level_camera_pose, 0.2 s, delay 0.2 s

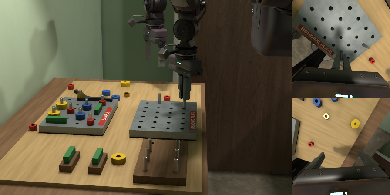R 32 404 1584, 0 100 0, -40 0 92, 110. L 120 443 1299, 0 100 0, -54 0 84, 8. Base. Camera 523, 0 33 94, 100 0 0
R508601646500600500460500592110 L530611575500600500446500584008 B500500500

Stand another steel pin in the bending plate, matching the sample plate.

L530616575500600500446500584000
